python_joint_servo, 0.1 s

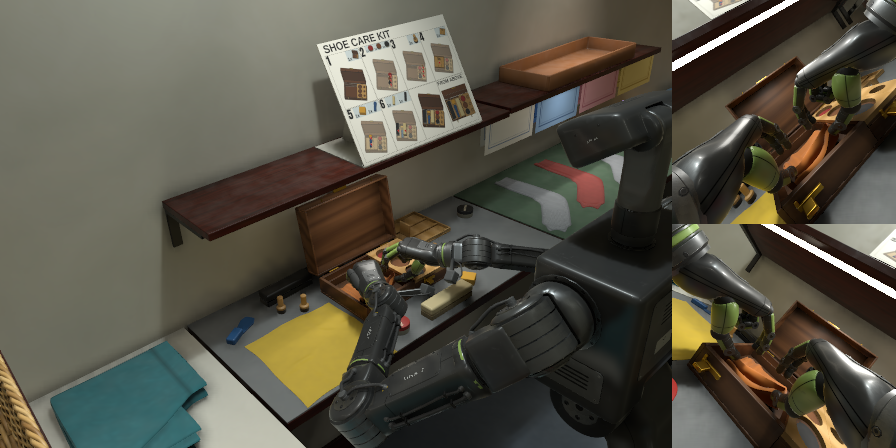R joints 37 27 -51 100 0 -37 46, 592 -31 67, 56 27 -78, 71 33 62, 25, tips 15 27 124, 24 66 125, 7 67 125, -10 40 66, -21 39 60. L joints 44 34 -62 100 -3 -36 60, 595 51 64, 55 -27 -79, -72 33 -61, 25, tips 15 -27 124, 24 -67 125, 6 -67 125, -10 -40 66, -21 -39 60. Torso joints 375. Base. Camera -329 849 913, 69 -54 -48, -64 -77 -6
right.servo_j([0.637, 0.474, -0.898, 1.750, 0.001, -0.646, 0.800])
right.gripper.move(0.025)
right.move_thumb(0.015, 0.027, 0.124)
right.move_index(0.024, 0.066, 0.125)
right.move_middle(0.007, 0.067, 0.125)
right.move_ring(-0.010, 0.040, 0.066)
right.move_little(-0.021, 0.039, 0.060)
left.servo_j([0.772, 0.595, -1.085, 1.752, -0.050, -0.626, 1.047])
left.gripper.move(0.025)
left.move_thumb(0.015, -0.027, 0.124)
left.move_index(0.024, -0.067, 0.125)
left.move_middle(0.006, -0.067, 0.125)
left.move_ring(-0.010, -0.040, 0.066)
left.move_little(-0.021, -0.039, 0.060)
torso.move(0.375)
base.move(0.000, 0.000, 0.000)

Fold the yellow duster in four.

right.servo_j([0.644, 0.495, -0.901, 1.799, 0.014, -0.682, 0.805])
right.move_index(0.024, 0.067, 0.125)
left.servo_j([0.779, 0.615, -1.084, 1.800, -0.030, -0.659, 1.041])
left.move_ring(-0.010, -0.040, 0.065)
